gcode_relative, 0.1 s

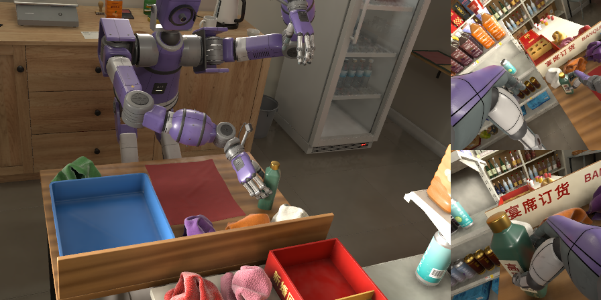R 680 182 79, 38 73 -57, 89 -46 0, 41, tips 16 18 124, 20 75 125, 4 75 125, -13 73 122. L 447 312 435, 0 0 -100, -100 0 0, 96, tips 15 12 123, 21 -106 124, 4 -106 125, -13 -107 122. Base. Camera 1686 -533 927, -75 40 -52, 38 91 16

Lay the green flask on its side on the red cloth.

T1 G91 G1 X-0.2 Y0.3 Z0.1 A0.0 B0.0 C0.0 S26.5
